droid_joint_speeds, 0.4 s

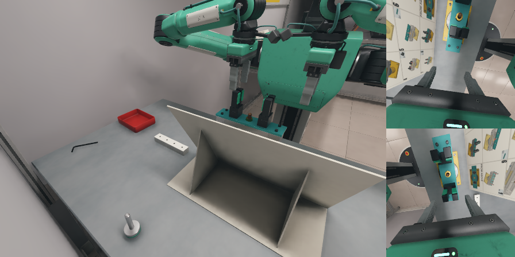R joints 110 37 -81 118 115 -101 -5, 436 -120 264, -1 -1 -100, 100 0 -1, 72. L joints 108 32 -78 115 114 -102 -2, 437 83 269, 0 0 -100, -100 0 0, 72. Torso joints 569. Base. Camera 992 121 474, -66 -51 -55, -60 80 -2

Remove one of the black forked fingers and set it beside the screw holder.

[-0.13, 0.03, -0.06, 0.12, -0.15, 0.10, 0.04, 0.35, 0.00, 0.00, 0.00, 0.00, 0.00, 0.00, 0.00, 0.35, 0.000, 0.000, 0.000, 0.000]
